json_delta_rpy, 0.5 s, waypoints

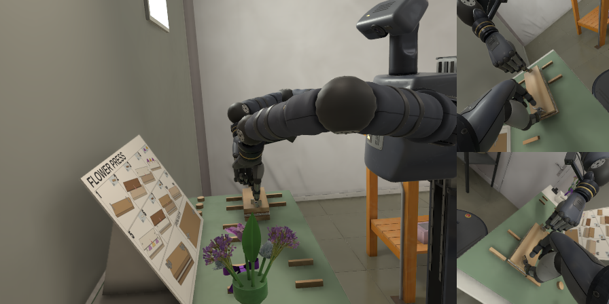R 476 -94 86, 0 -1 -100, -14 99 -1, 8, tips 16 31 124, 15 63 126, 6 43 74, -10 40 66, -21 39 59. L 471 63 85, 0 1 -100, -14 99 1, 7, tips 15 -31 124, 15 -62 125, 6 -44 74, -10 -40 67, -21 -39 60. Base. Camera 486 1042 423, 5 -98 -21, -100 -3 -8

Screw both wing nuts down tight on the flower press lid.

{"right": {"position": {"x": -0.4, "y": -0.2, "z": 0.1}, "rotation": {"roll": -0.1, "pitch": -0.2, "yaw": 33.7}, "thumb": {"thumb_x": -0.1, "thumb_y": 0.1, "thumb_z": 0.0}, "index": {"index_x": -0.2, "index_y": 0.2, "index_z": -0.3}, "middle": {"middle_x": -0.1, "middle_y": 0.1, "middle_z": -0.5}, "ring": {"ring_x": -0.2, "ring_y": 0.2, "ring_z": -0.3}, "little": {"little_x": -0.2, "little_y": 0.2, "little_z": 0.4}}, "left": {"position": {"x": -0.8, "y": -0.3, "z": 0.8}, "rotation": {"roll": -0.1, "pitch": 0.0, "yaw": 33.2}, "thumb": {"thumb_x": -0.1, "thumb_y": 0.2, "thumb_z": 0.4}, "index": {"index_x": -0.3, "index_y": -0.5, "index_z": 0.1}, "middle": {"middle_x": 0.0, "middle_y": 0.1, "middle_z": 0.0}, "ring": {"ring_x": 0.0, "ring_y": 0.0, "ring_z": 0.2}, "little": {"little_x": 0.3, "little_y": 0.0, "little_z": 0.0}}}
